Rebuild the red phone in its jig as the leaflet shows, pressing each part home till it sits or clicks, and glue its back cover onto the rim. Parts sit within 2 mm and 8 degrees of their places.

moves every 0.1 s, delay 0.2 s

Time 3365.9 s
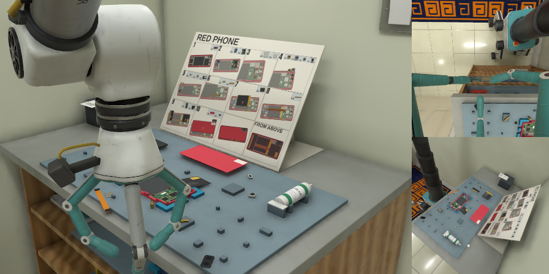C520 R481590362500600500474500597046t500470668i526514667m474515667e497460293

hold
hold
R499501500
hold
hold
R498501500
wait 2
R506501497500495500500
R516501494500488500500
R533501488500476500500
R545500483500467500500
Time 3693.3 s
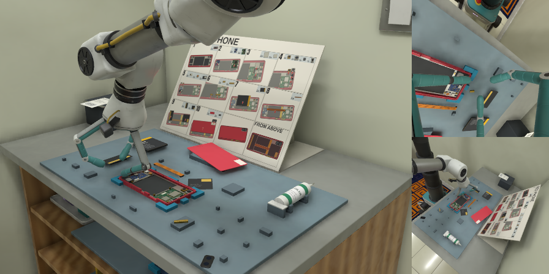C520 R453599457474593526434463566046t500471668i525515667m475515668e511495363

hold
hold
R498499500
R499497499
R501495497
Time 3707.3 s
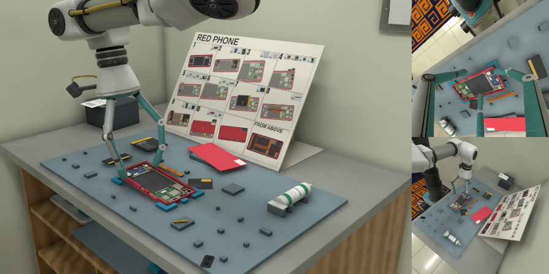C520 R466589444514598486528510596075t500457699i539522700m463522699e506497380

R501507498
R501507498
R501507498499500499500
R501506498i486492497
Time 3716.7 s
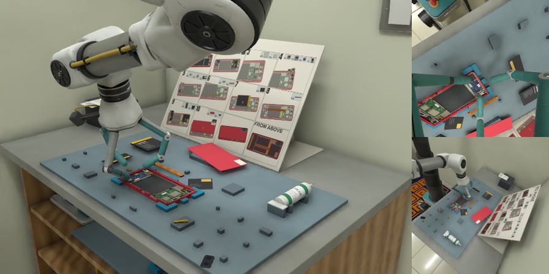C520 R464602456507597523525476594044t500472667i524514667m475514667e505505365

hold
Rt500498502
hold
Rt500498503
Rt500497503
Rt500497503
hold
Rt500497503
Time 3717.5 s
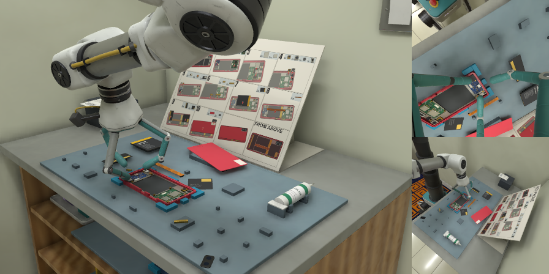C520 R464602456507597523525476594043t500473667i524514667m475514667e505505365

Rt500496503
R499502500
R499500499
R498497497
R497494492
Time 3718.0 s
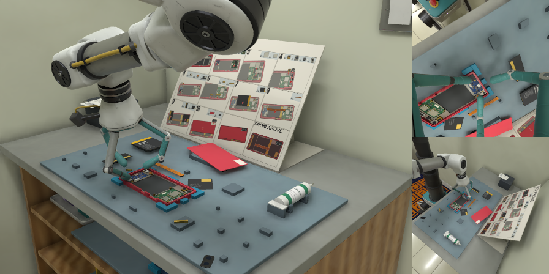C520 R464602456507597523525476594044t500472668i524514667m475514667e505505365

R495494486
R493496481
R493498481t500502498
R494499484
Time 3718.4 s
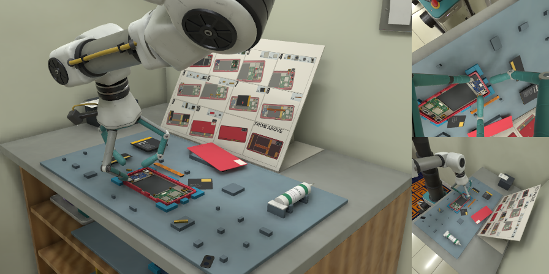C520 R463600453507597523525476594046t500469670i524514667m475514667e506505364

R496500490t500502498
hold
hold
hold
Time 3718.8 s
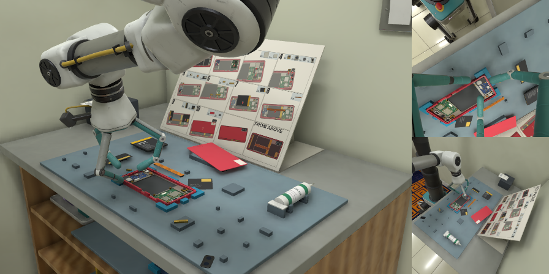C520 R462600448507597523525476594044t500471668i524514667m475514667e506505359

hold
R498494500
R499487500t500497503i503502503m498502503e506490502
R500479500498500500500t500494516i507504518m493504518
R501477499495501499500t500488529i506504528m493504528
R502483498489501498500t500489525m497501521
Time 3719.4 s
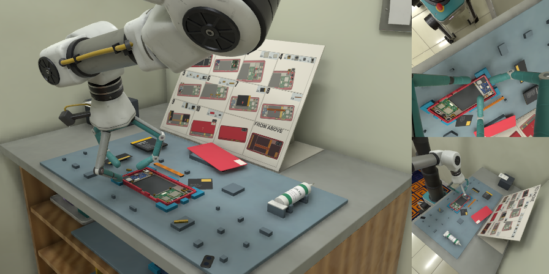C520 R462598448507597523525476594046t500471668i525515668m475515668e506504359

R504491497483501497500i505503513m495503513
R506497496480501496500
R506499495479501496500
R505500495481501496500
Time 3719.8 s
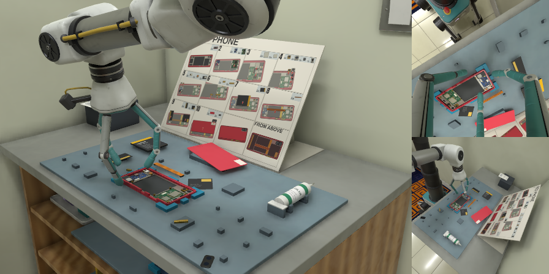C520 R463592447509599514526484595068t500457699i534520697m466519697e508500365

R504500496484501496500
R503500497488501497500
R501500499492500498500
R500500499
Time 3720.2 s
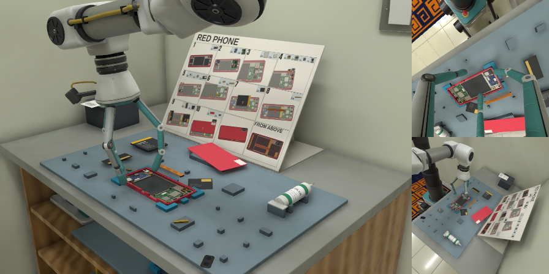C520 R466592444513599492527504596074t500457699i538522700m462522700e506499377

hold
hold
hold
hold
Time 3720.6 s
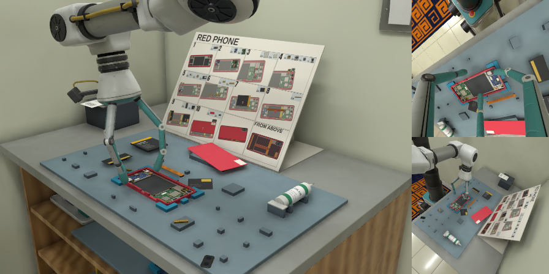C520 R466592444514598485527510596074t500457699i538522700m462522700e505498380

hold
hold
R499501499
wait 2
R499503499
R499504500
R499505500
R498505500
hold
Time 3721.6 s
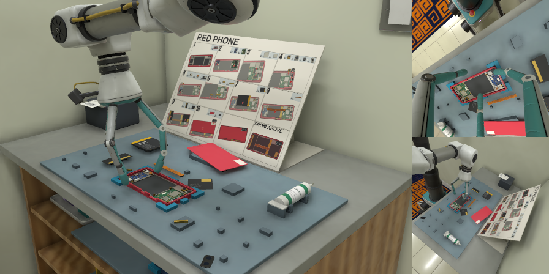C520 R467593443515598485527510596074t500457699i538522700m462522700e505499380

hold
R498502500i501500500
hold
Ri502500500
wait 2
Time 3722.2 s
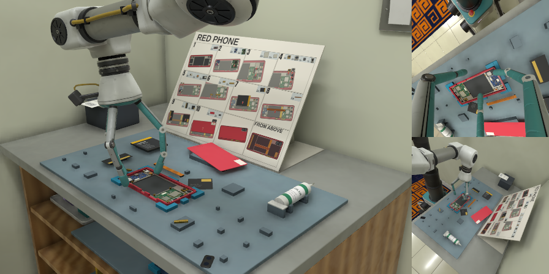C520 R466593444514598486527510596073t500457699i536521699m462522700e505499380

Ri502501501
hold
Ri503501501
hold
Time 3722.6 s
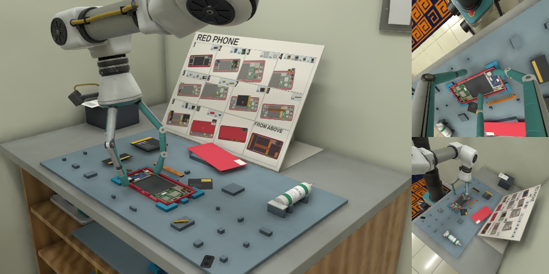C520 R466593444514598486527510596074t500457699i537521699m462522700e505499380

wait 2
R499502499
R499502498
R500502498
Ri503501501
R500502498i503501501
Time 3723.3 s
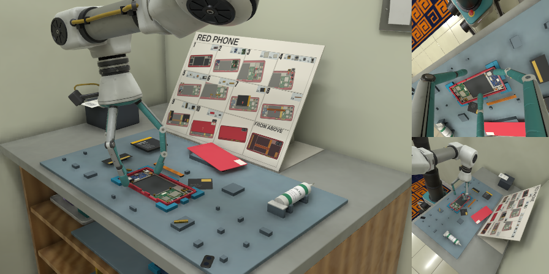C520 R467593444514598486527510596074t500457699i537521699m462522700e505499380

R500502497
hold
R500502497
hold
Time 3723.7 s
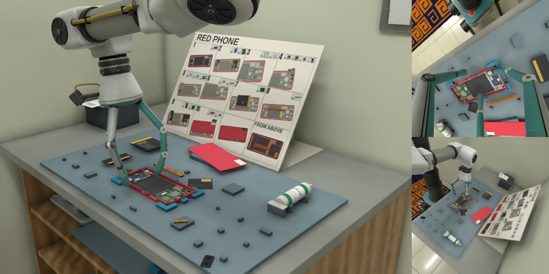C520 R467593443514598486527510596075t500457699i538522700m462522700e505499380

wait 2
R499503498i500500501
hold
Ri499499500
hold
Ri498499500
R499502499
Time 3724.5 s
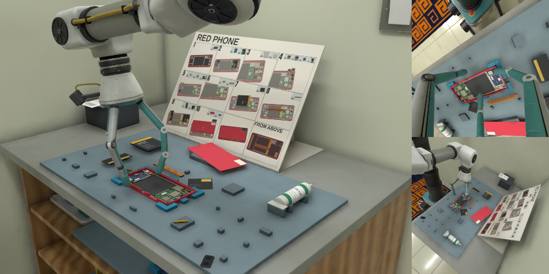C520 R467593443514598486527510596076t500457699i539523700m462522700e506499379

hold
R499502499
R500502498
hold
R500502498
R500502498
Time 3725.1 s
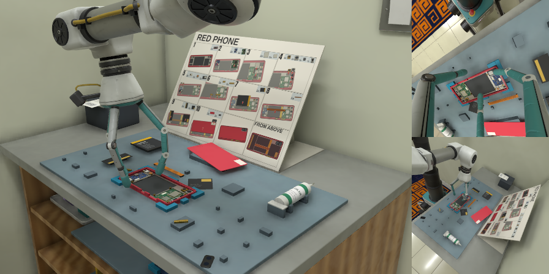C520 R468593443514598486527510596074t500457699i537521699m462522700e506499379

R500502498
hold
R499502498
hold
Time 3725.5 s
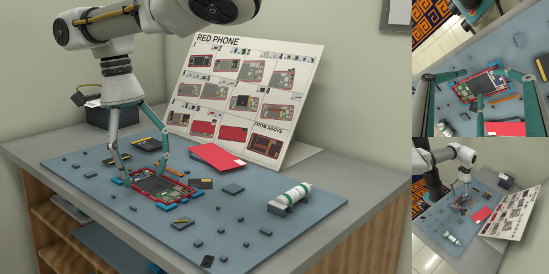C520 R468593442514598486527510596074t500457699i537521699m462522700e506499378

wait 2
R499503499i501500501
R498504500
Re500498504
Ri502501501
hold
Ri504502501
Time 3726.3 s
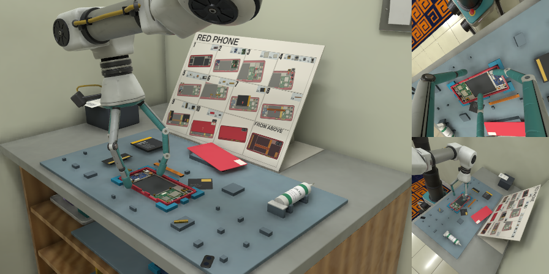C520 R468594442514598486527510596073t500457699i536520699m462522700e506499378

hold
Ri504503501
Ri505503501
hold
Ri506504501
hold
Ri506504501
hold
R499502498i507504501
R499499498i507505501
R501498496
R504498493
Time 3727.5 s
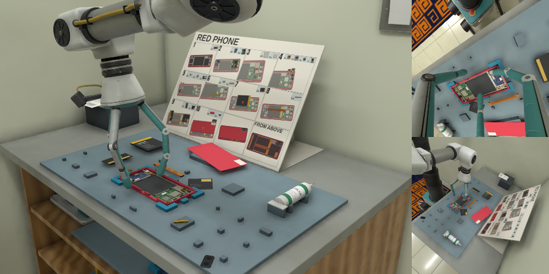C520 R468594442514598486527510596073t500457699i536521699m462522700e506498378

R506500492
R505502493
R503504496i498498500
R500505498i496497500
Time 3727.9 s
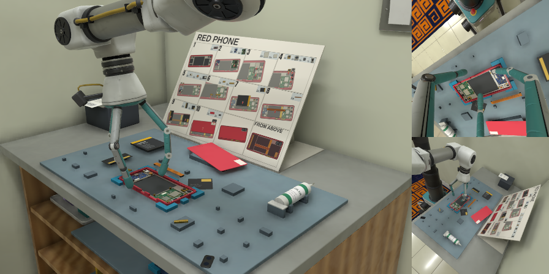C520 R470593441514598486527510596078t500457699i543525700m462522700e507497377

R499505499i495497500
Ri496497500
Ri496498500
hold
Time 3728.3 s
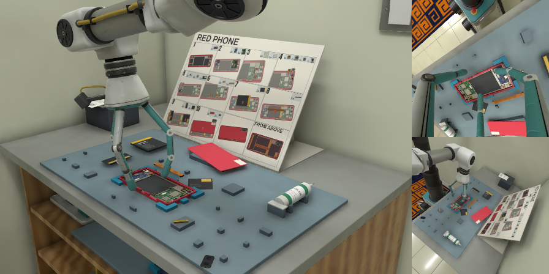C520 R470594440514598486526510596076t500457699i540523700m462522700e507497376

R499503498499501499500i497498500
hold
hold
Ri498499501
hold
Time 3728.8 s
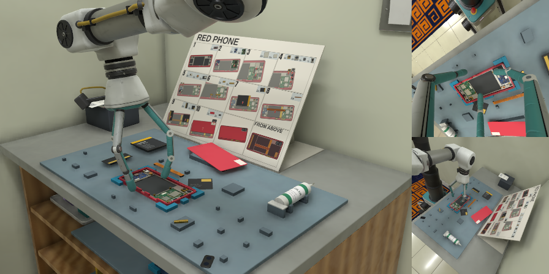C520 R471594440514598486527510596074t500457699i537521699m462522700e507498376

hold
R498499500i500500501
R497497501
R493496504i501501501
R490497508i501501500
R490500509
R492503507i501500499
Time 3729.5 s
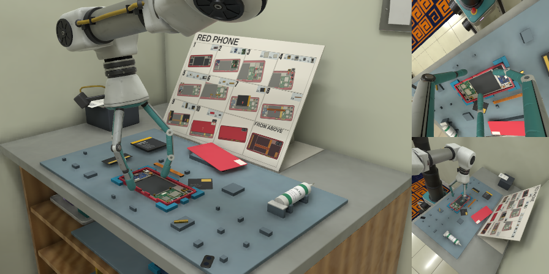C520 R470593440515598485527510596073t500457699i536521700m462522700e507498376

R495504504
R497505501
hold
hold
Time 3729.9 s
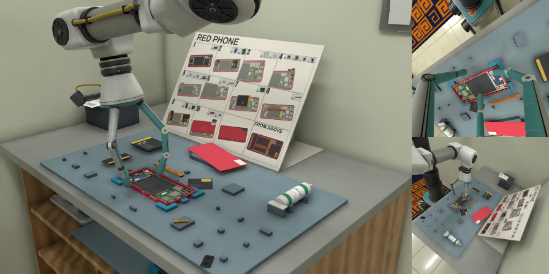C520 R468593443515598485527511596074t500457699i537521699m462522700e506499379

Ri501501501
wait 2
Ri502502501
R499502498
R500502498
hold
R500503498i502502501
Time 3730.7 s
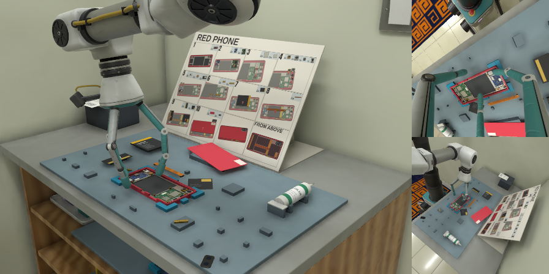C520 R468594443515598486527510596073t500457699i537521699m462522700e506499379

R500503497i502502501
hold
hold
R500503498
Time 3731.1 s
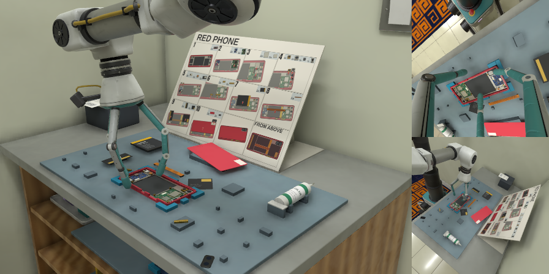C520 R468594443514598486527510596074t500457699i537521699m462522700e506499379

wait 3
R500503498
R501503497
Ri500501501
R501503497
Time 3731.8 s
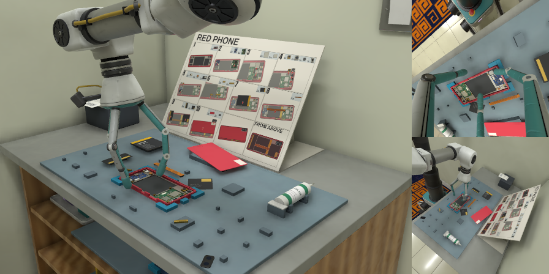C520 R468594442514598486527510596075t500457699i539522699m462522700e506499378

R501504497
Ri498500501
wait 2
R499504498i497499500
R498503499
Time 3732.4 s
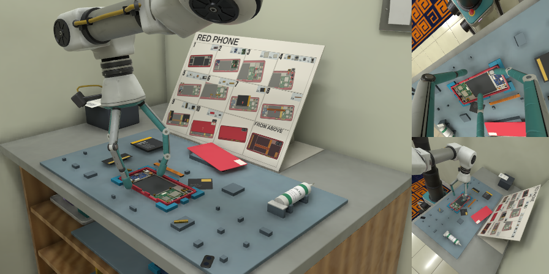C520 R468594442514598486527509596076t500457699i540523700m462522700e506499378

R497503501i496499500
R497502501i497499501
R497502501
hold
hold
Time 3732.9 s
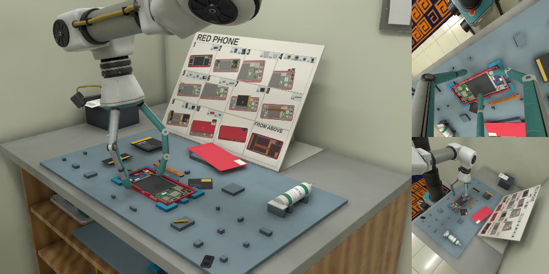C520 R468594442514598486527510596073t500457699i536521699m462522700e506499379

Ri501501501
Ri502502501
hold
Ri503502500
hold
Ri503502500
R498500499i504502501
R498497499i504503501
R498493500
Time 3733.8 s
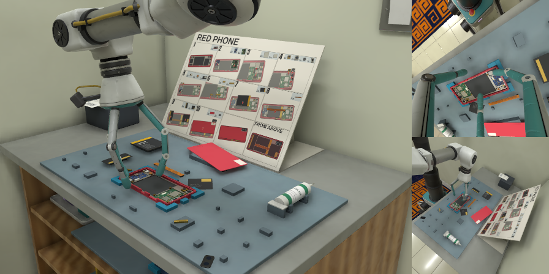C520 R468594443515598486527510596073t500457699i536521699m462522700e506499379

R499491500
R499490500i499499500
R499492500
hold
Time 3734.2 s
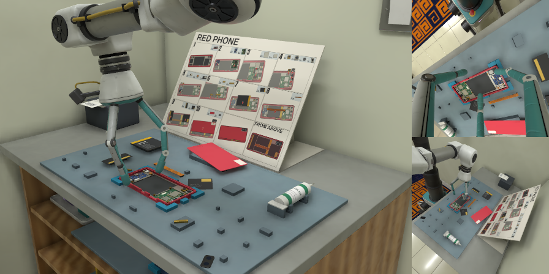C520 R468592443515598485527510596076t500457699i539523700m462522700e506498379

hold
hold
hold
hold
hold
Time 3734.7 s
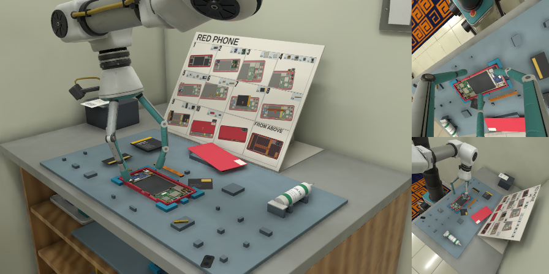C520 R468590443515598485527510596075t500457699i538522700m462522700e506498379

hold
R498501501500496501500t500507485i495497489m505497488e502494502
R497500504500490503500t500512470i490494474m510494473
R495500508499481505500t500512472i490494470m510494471
R494500512499474506500t500511485i492495481m508495482
R493501515500468507500t500511497i492495493m508495494
R493501516500466507500t500511500i492495499m508495499
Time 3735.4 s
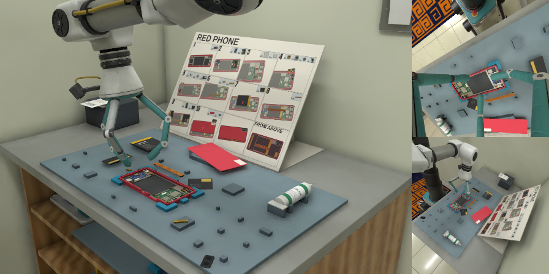C520 R467590444513598486518511598048t500469671i527516675m474515674e507496380

R493501516500464508500t500505500m505497500
R492501516501464507500t500504500i495497500m505498500
R493500517501463507500t500501499i499499499m501499499
R492500517502464506500t500504498i496498498m504498498e502488510
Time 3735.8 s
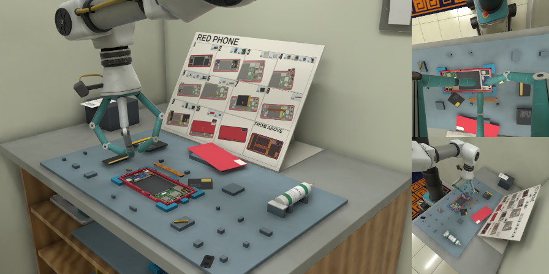C520 R465590449510599490480512597025t500482668i517510668m483509668e507494383

R492500517502463506500t500501500i499500500m501499500
R492501517503464506500t500503499i496498499m504498499
R493502516503464505500t500499501i500500501m500500501
R493504515503466504500i500500501
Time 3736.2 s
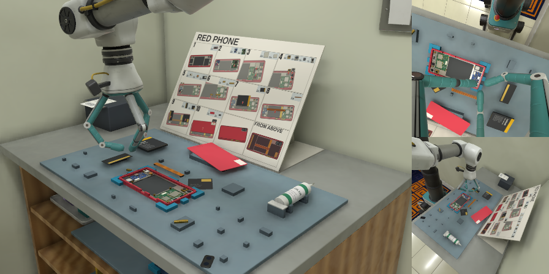C520 R462590455505600495441507580018t500485666i514508667m486508667e507490386

R494514512502473503500
R495524508502481502500
R497526504
R499521501
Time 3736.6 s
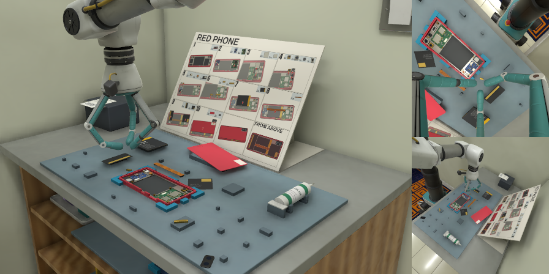C520 R460591461501600499414501552018t500485667i513508668m487508667e507489389

R499512500
hold
hold
hold
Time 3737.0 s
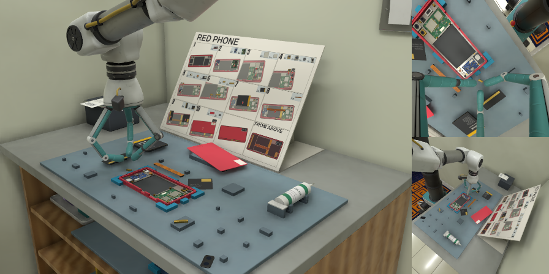C520 R460599462500600500410500544018t500485667i513508668m487508667e505492390

hold
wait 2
R498506500498500498500t500501499i498499499m501499499
R498511501497500496500t500504498i495497498m504498498
R497515501497500495500t500501500i499499500m501500500
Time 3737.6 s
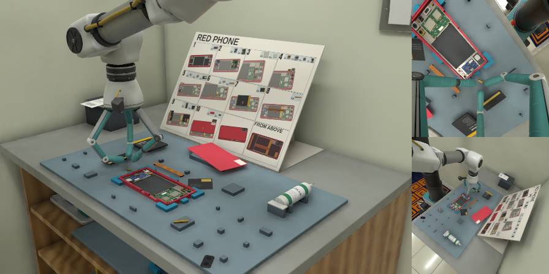C520 R460599462500600500410500544018t500485667i513508668m487508667e505492390

R499516501498500495500t500502500i497498499m503498499
R499514500499500496500t500499501i502501501m499501501
R500512499
Rt500499501
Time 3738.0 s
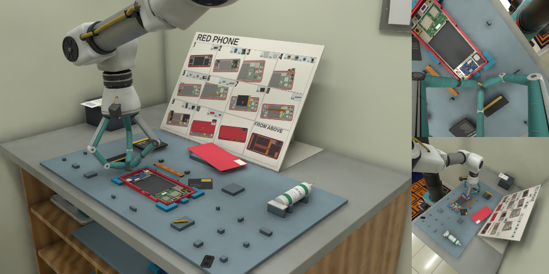C520 R460604462505600497411506544011t500487666i510506667m490506666e502494393

hold
R498502500
Rt500503500i498499500m502499500
Rt500505500i496498500m504497500
hold
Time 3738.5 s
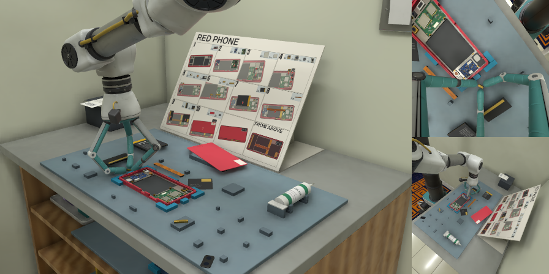C520 R460606462506600497411507544014t500486667i512507667m488507667e501496394

Rt500505500i496498500m504498500
Rt500505500i496498500m504498500
Rt500505500i500500501m500500501
Rt500501498i497499498m503499498
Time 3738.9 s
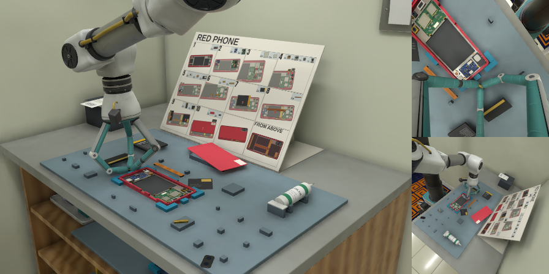C520 R460606462506600497411507544006t500491667i508505667m492504667e501496394

Rt500502497i495497496m505497496
hold
Ri495499498m505498498
Rt500501500m505499498
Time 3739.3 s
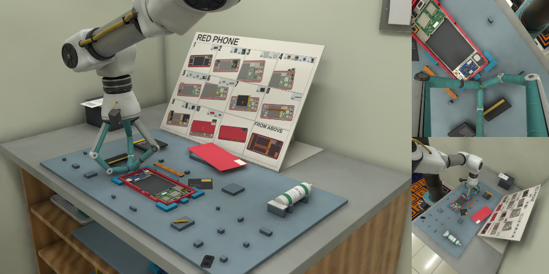C520 R460606462506600497411507544004t500493666i508504667m492504667e501496394

Ri494499498
hold
hold
R499500499m506499497
R499498499
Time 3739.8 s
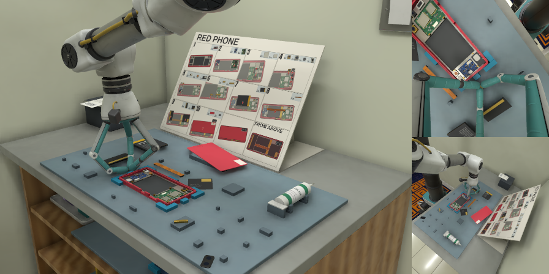C520 R460606462506600497411507544003t500493666i508503667m492503667e501496394

R499496499i494500497e502494502
R499493500t500500501i494499497
R498491500t500501499i495498497m505498497
R498490500
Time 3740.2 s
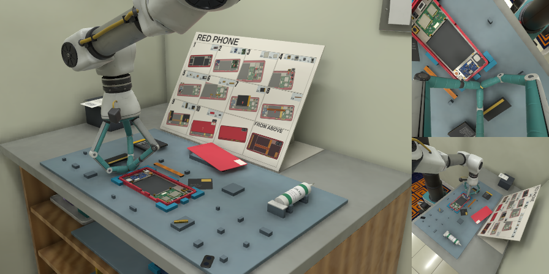C520 R460605462506600497411507544003t500493666i508504667m492503667e501496394

R498491500
R499493500t500501500m505499498
hold
R499498499
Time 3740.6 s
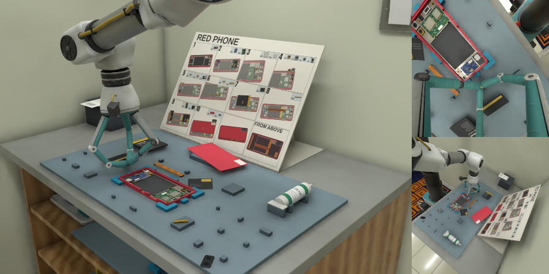C520 R460602462506600497411507544003t500494665i508503667m492503667e502493394

hold
hold
hold
R501499494500502500500
R504498487500504501500
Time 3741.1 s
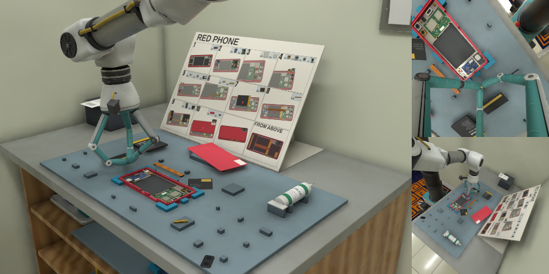C520 R460601462506600497411507544003t500494666i508503667m492503667e503493394

R511498471501509502500i495499498
R517499457502514503500
R521500446503517503500
R522500444503518503500
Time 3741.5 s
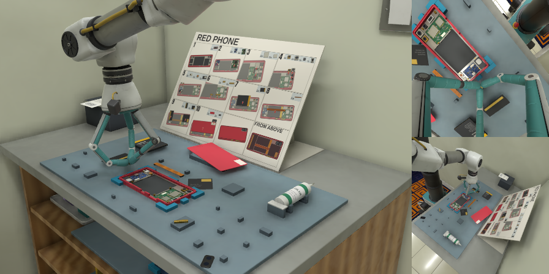C520 R462600459505600497412506548003t500494666i508503667m492503667e505492390

R519500450502516503500
R516501459501514502500e510492455
R510503473500509502500
R505506484500505501500
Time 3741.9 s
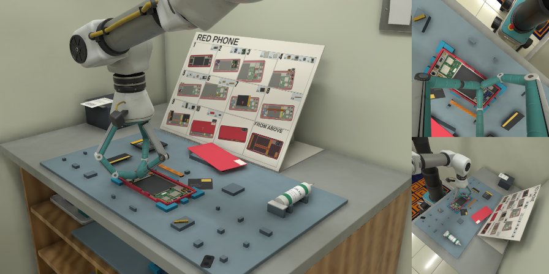C520 R469600441501600500423501564003t500494666i508503667m492503667e511492369

R501506493
hold
R499502499
hold
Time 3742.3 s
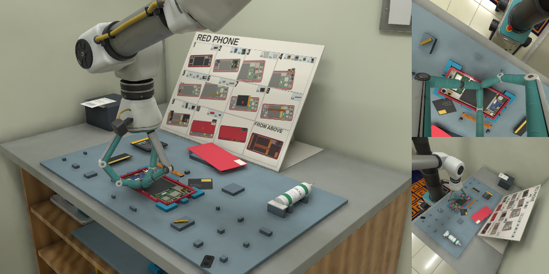C520 R472601434499600500429499570003t500494666i508503667m492503667e513490361

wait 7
R498502500500501499500
R498504500
R498505499
R499505499
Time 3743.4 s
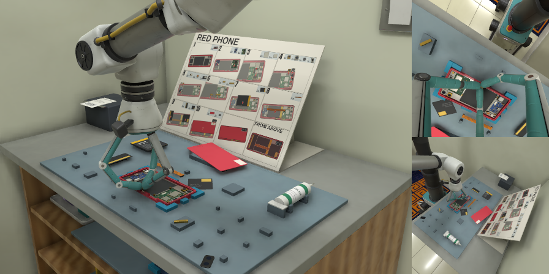C520 R472602434499600500429500571003t500494666i508503667m492503667e513491361

R499504499
hold
Rt500499500i497499498m503500498
Rt500496502i500501500m499502500
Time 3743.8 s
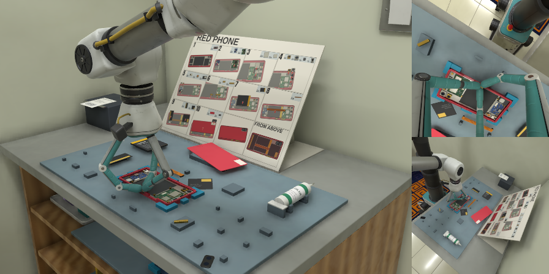C520 R472603434500600500430500571003t500494665i508504667m492503667e512491361

Rt500494502i503503500m497503500
Rt500494503m497503501
R498501500t500496501
hold
